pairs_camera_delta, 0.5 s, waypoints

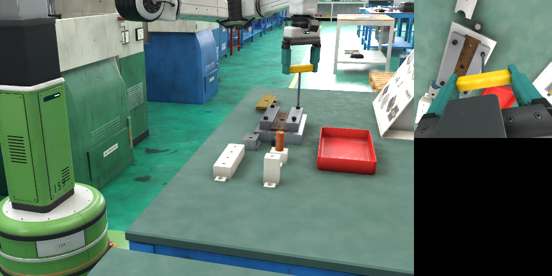R 276 -205 1326, 1 95 31, 94 -12 31, 83. Base. Camera 398, -1 -95 -31

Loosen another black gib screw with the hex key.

position x=+0 y=-10 z=-3 rotation rx=+0.3 ry=+32.8 rz=+11.0 grip=-9 | base forward=+0 left=+0 turn_left=+0.0
